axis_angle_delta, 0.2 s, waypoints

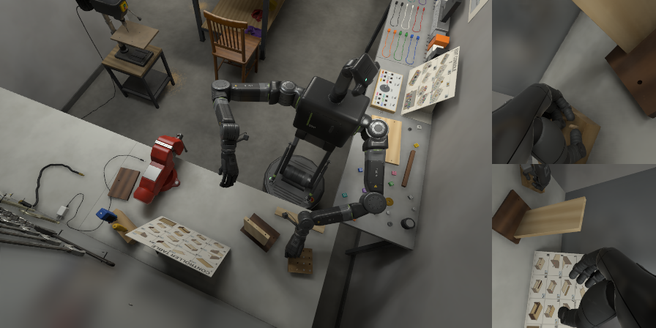R 539 -274 332, 50 -28 -82, 50 87 0, 44, tips 15 17 124, 21 76 125, 4 76 125, -13 77 121, -27 78 110. L 621 154 29, 11 25 -96, -99 11 -9, 5, tips 18 -33 106, 18 -62 108, 6 -43 75, -10 -40 67, -21 -39 60. Base. Camera 830 13 1380, -35 -21 -91, -50 87 -1

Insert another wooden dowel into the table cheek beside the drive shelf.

right rotation: -0.74 -0.63 0.26 0.7; gripper: 4.4; thumb: 0.0 0.0 0.0; index: 0.0 0.0 0.0; middle: 0.0 0.0 0.0; ring: 0.0 0.1 0.0; little: 0.0 0.0 0.0
left position: 0.0 0.0 0.0; rotation: 0.57 -0.43 0.70 0.5; gripper: 0.1; thumb: 0.0 -0.3 0.0; index: 0.1 0.4 0.0; middle: 0.0 0.0 0.1; ring: 0.0 0.0 -0.1; little: 0.0 0.0 0.0
base: -0.1 0.0 0.0
